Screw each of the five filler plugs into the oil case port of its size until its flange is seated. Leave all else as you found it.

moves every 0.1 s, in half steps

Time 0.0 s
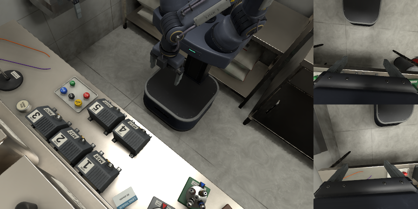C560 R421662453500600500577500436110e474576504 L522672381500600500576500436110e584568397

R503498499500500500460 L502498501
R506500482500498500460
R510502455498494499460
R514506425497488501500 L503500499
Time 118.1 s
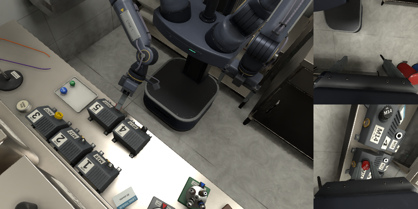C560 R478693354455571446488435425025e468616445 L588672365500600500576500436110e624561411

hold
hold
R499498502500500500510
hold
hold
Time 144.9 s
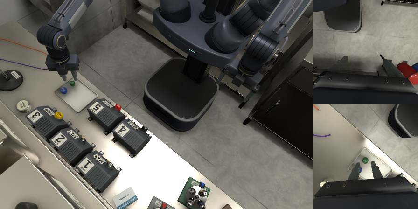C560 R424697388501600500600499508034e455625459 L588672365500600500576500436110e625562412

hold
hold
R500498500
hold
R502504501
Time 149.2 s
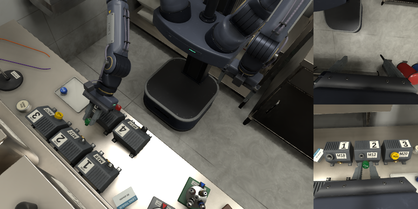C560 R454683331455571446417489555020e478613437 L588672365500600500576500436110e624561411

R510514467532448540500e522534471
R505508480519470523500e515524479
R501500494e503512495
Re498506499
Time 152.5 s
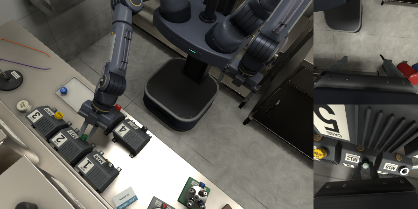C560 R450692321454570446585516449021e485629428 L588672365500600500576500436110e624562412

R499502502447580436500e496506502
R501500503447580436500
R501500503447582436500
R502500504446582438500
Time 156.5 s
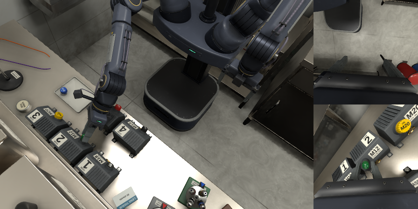C560 R450692321455571446466543584031e484629428 L588672365500600500576500436110e625562412

R501498503550420560469
R501496503533450538500e497508501
R501496503511480516500
hold
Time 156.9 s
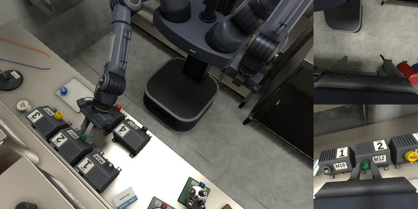C560 R450692321455571446428507569022e483629428 L588672365500600500576500436110e624561411

hold
hold
R499500502496506495500
R499500502477536472500
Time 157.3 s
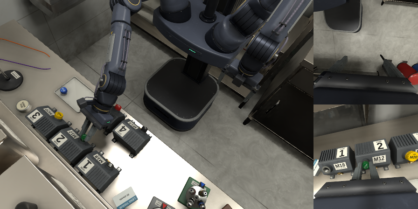C560 R450692321455571445429509570021e483629428 L588672365500600500576500436110e624561411

R499500502456568448500
R499500502447582436500
R499500502447584433500
R499500502447586433500
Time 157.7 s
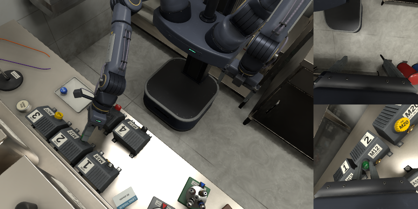C560 R450692321455571445488556582021e484629428 L588672365500600500576500436110e624561411

R499500502446586435500e500508500
R499500502446584435500
R499500502445586432500
R499500502445586432500
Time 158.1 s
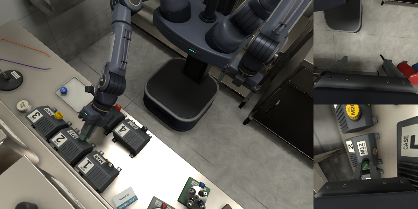C560 R450692321454571446562569537021e484629428 L588672365500600500576500436110e624561411

R499500502446584435500
R499500502445586432500
R499500502445584432500e497506501
R499500502445586432500
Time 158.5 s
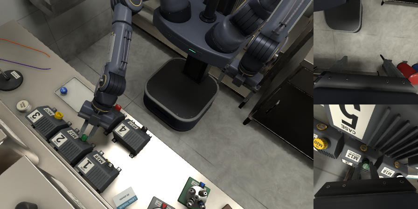C560 R450692321455571446589530465021e484629428 L588672365500600500576500436110e624561411

R499500502445586432500
R499500502444584434500
R499500502446584435500e499504502
R499500502445586432500
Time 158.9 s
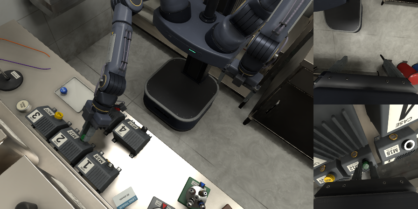C560 R450692321454571446549469418021e484629428 L588672365500600500576500436110e624561411

R499500502443586431500
R499500502444584434500
R499500502444586434500e498506499
R499500502444586434500
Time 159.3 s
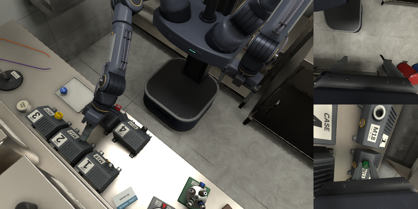C560 R450692321455571446472431434021e484629428 L588672365500600500576500436110e624561411

R499500502448578439500
R499500502466552459500
hold
hold
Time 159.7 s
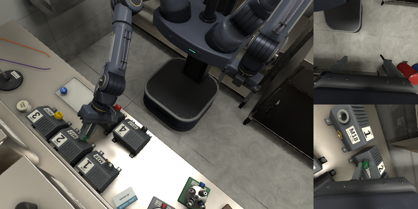C560 R450692321455571446432433469021e484629428 L588672365500600500576500436110e624561411

hold
R499500502499500502510
hold
hold
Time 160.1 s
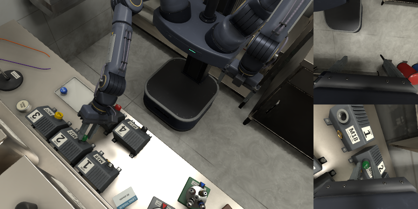C560 R450693321454571446432433470031e485629428 L588672365500600500576500436110e624561411

hold
R501496503512480514500
R502496504534446541500
R501496503549422559500
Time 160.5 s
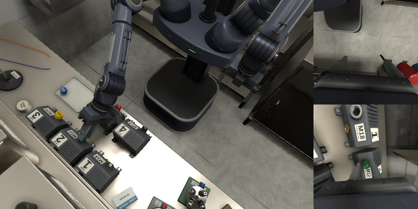C560 R450693321455571446457429444031e484629428 L588672365500600500576500436110e624561412

R501498503554414565500
R501498503554416565500e499506502
R501498503555414568500
R499498502555412568500
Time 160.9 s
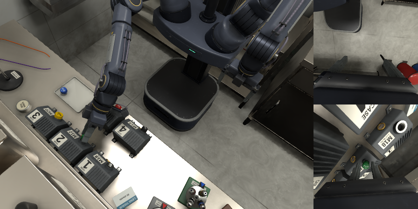C560 R450693321455571446534458416031e484629428 L588672365500600500576500436110e624561411

R501498503553414567500
R501498503554416565500
R501498503556414566500e498510499
R502498501554414565500
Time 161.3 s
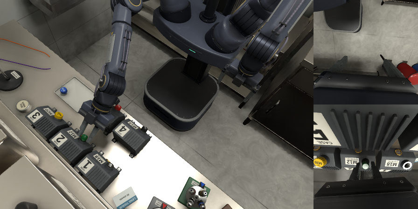C560 R450692321455571446586518452031e484629428 L588672365500600500576500436110e624561411

R498498503552416566500
R498498503553416567500
R501498503554416565500
R502498501556414566500
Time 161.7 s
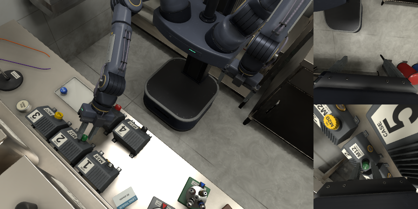C560 R450693321455571446573564523031e484629428 L588672365500600500576500436110e624561411

R501498503555414568500
R501498503553414567500e496506502
R501498503553414567500
R498498503554414565500
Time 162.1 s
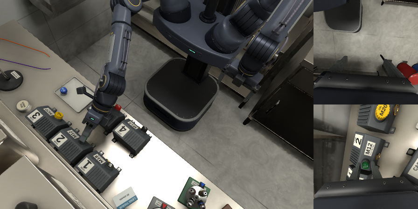C560 R450693321455571445505563578031e484630428 L588672365500600500576500436110e625562412

R501496503554414565500
R501498503553416567500
R501498503553414567500
R501498503542434551470
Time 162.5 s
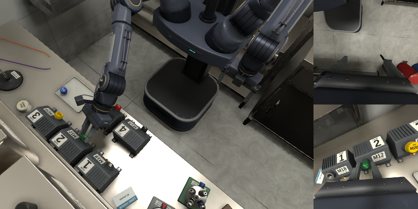C560 R450692321455571446435515574031e484629428 L588672365500600500576500436110e625562412

R499498502520468526500
hold
hold
hold
hold
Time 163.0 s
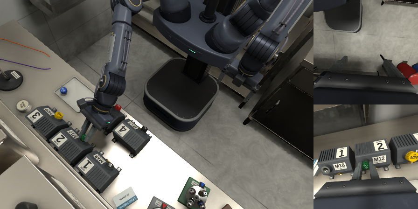C560 R450693321454570445428507569021e484629428 L588672365500600500576500436110e625562412

R501498503489518484500
R501498503466552459500e493510503
R501498503451576441500
R501498503445586432500
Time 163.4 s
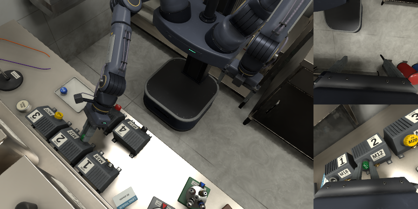C560 R450693321455571446459538583021e483630428 L588672365500600500576500436110e624561412

R501498503445588432500
R501498503445586432500
R501498503444586434500
R501498503444586434500
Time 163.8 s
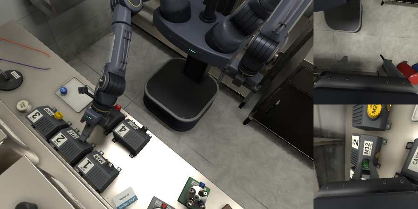C560 R450693321454571446536570561021e484630428 L588672365500600500576500436110e624561412

R501498503443586431500
R501498503444586434500e497506501
R501498503444588434500
R501498503445586432500
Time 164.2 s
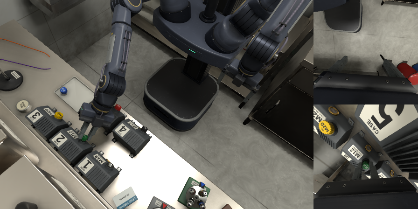C560 R450693321455571446586550493021e484630428 L588672365500600500576500436110e624561412

R501498503445586432500
R501498503444586434500
R501498503446586435500
R501498503445588432500
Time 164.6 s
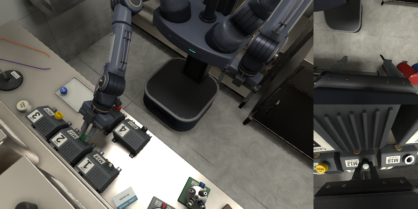C560 R450693321455571446571492430021e484629428 L588672365500600500576500436110e624561412

R501498503444586434500e499502502
R501498503446586435500
R501498503445586432500
R501498503447586433500
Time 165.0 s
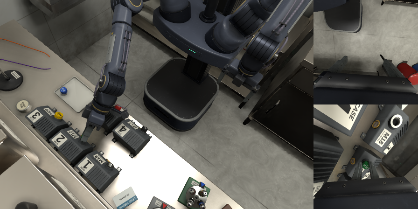C560 R450693321455570445503440420021e484629428 L588672365500600500576500436110e624561412

R501498503445588432500e500506500
R501498503445588432500
R501498503456568446500
R501498503479534473500
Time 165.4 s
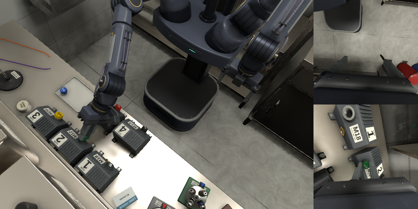C560 R450693321454570446436432465021e484629428 L588672365500600500576500436110e624561411

hold
hold
R501498503500498500510
hold
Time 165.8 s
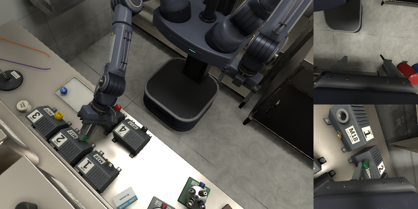C560 R450693321454570445433433469021e485629428 L588672365500600500576500436110e624561411

hold
hold
hold
hold
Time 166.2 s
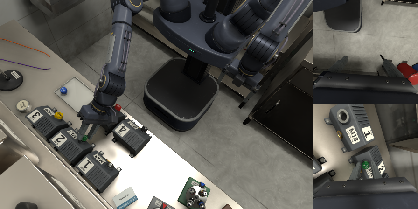C560 R450693320455571445433433469031e484629428 L588672365500600500576500436110e624561411

R501498503502496504500
R501498503521466527500
R501498503544432552500
R500498504553418564500
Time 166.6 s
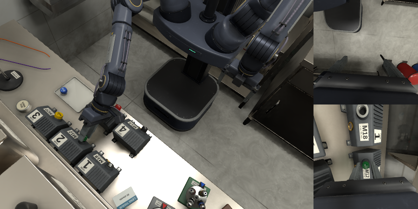C560 R450693321455571446465430438031e485629428 L588672365500600500576500436110e624561411

R501498503554416565500
R501498503555412568500
R501498503554414565500e495510501
R498498503554414565500
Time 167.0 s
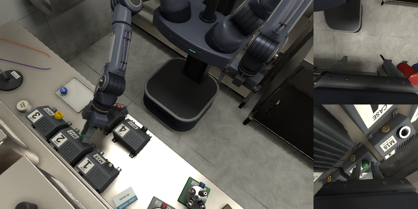C560 R450693321455571446543464417031e484629428 L588672365500600500576500436110e624561411

R499498502554416565500
R501498503553416567500
R502498504553414567500
R501496503553414567500
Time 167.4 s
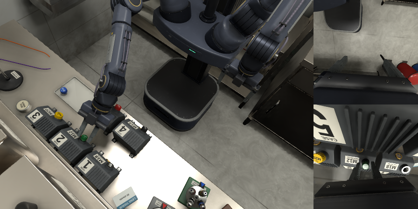C560 R450693321455570445588525460031e484629428 L588672365500600500576500436110e624561412

R499498502554416565500
R501498503554416565500
R501498503555414568500e497508501
R501498503553414567500
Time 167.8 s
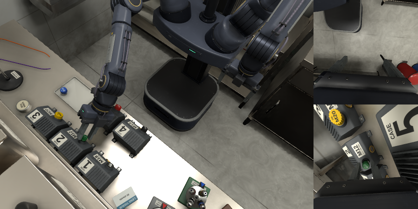C560 R450693321455570445566568532031e484629428 L588672365500600500576500436110e624561412

R501500503554414565500
R498496503554416565500
R499498502553414567500
R501498503553414567500
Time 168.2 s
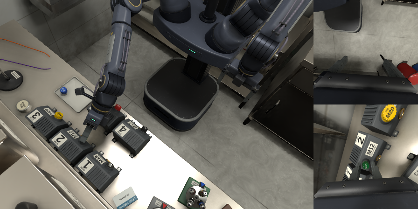C560 R450693321455571445495559581031e484630428 L588672365500600500576500436110e625562412

R501498503555414568500
R501498503553414567500
R501498503551418563469e496506500
R499498502532450540500
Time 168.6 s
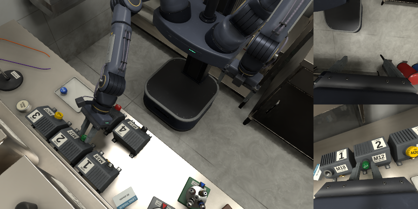C560 R450693321455571445431511571031e484630428 L588672365500600500576500436110e624561412

hold
R501498503
R501496503500500500500
hold
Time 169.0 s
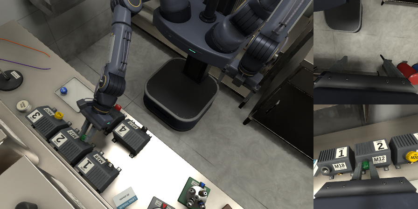C560 R450693321454571446428507569021e484630428 L588672365500600500576500436110e624561411

R501496503496506495500
R501496503477534472500
R501496503456566448500
R501496503447582436500
